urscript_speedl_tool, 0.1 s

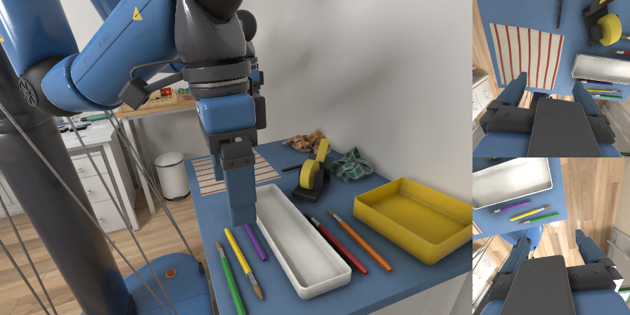R -22 166 260, 0 100 0, 24 0 -97, 94. L 18 183 681, 0 100 0, 24 0 -97, 94. Base. Camera 397, -4 42 91, 100 10 0

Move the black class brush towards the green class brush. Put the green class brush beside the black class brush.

speedl(in_tool([0.009, -0.002, 0.052, 0.00, 0.00, 0.00]), a=5) # right
rq_move(0) # right
speedl(in_tool([0.009, -0.002, 0.055, 0.00, 0.00, 0.00]), a=5) # left
rq_move(0) # left
set_base([0.000, 0.000, 0.00])
